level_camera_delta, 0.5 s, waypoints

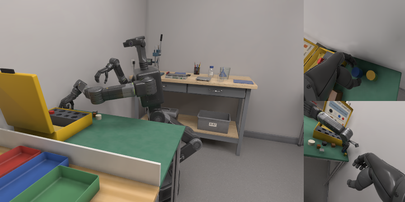R -432 325 1644, -14 96 -23, -72 -26 -64, 48, tips 15 15 124, 21 78 125, 4 79 125, -13 79 121, -27 81 109. L -631 499 1359, -5 100 1, 84 3 54, 45, tips 15 -17 124, 24 -77 125, 6 -77 126, -10 -40 66, -22 -39 59. Base. Camera 1307, 1 29 96, 100 -2 0

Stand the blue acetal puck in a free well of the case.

R500500500501501500501t500500500i500500500m500500500r500499500l500499501 L500500500500500500482t500492500i500510500m500511500r500500500l501500500 B500500500
